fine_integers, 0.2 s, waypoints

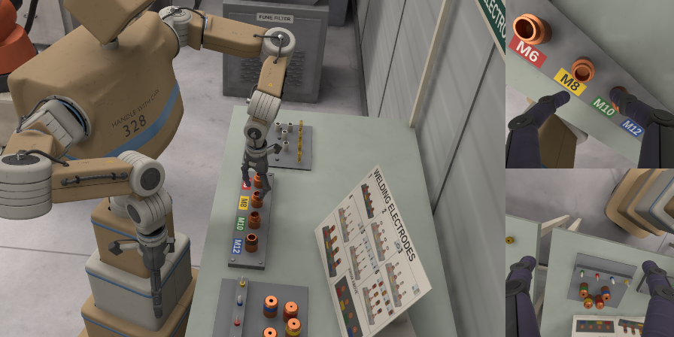R 318 -344 274, 0 0 -100, -50 87 0, 126, tips 0 -74 146, 0 74 147. L 326 182 102, 1 0 -100, 87 -50 1, 48, tips 0 32 146, 0 -32 146. Base. Camera 758 -942 1245, -27 70 -66, 92 39 4
31801,-34359,27437,-8096,30330,44,12610,0,-7441,14611,0,7370,14671,32593,18249,10166,27169,15689,85,4767,0,3229,14555,0,-3197,14637,0,0,0

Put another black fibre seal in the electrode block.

31809,-34359,27451,-8097,30329,9,12610,0,-7436,14613,0,7360,14675,30729,23099,9853,27222,15723,1,4804,0,3247,14556,0,-3153,14635,19,-3,0
